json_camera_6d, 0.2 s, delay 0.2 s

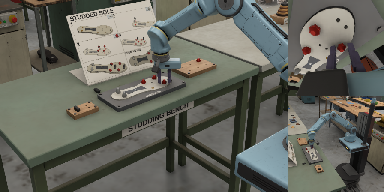R 68 -64 1648, 3 89 45, 100 -1 -4, 26. Base. Camera 1608, -3 -89 -45
{"arm": {"position": [0.068, -0.064, 1.648], "rotation": [0.034, -0.454, 0.890, 0.999, -0.009, -0.042], "gripper": 0.026}, "base": [0.000, 0.000, 0.000]}

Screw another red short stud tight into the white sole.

{"arm": {"position": [0.073, -0.060, 1.639], "rotation": [-0.765, -0.274, 0.583, 0.643, -0.362, 0.675], "gripper": 0.026}, "base": [0.000, 0.000, 0.000]}
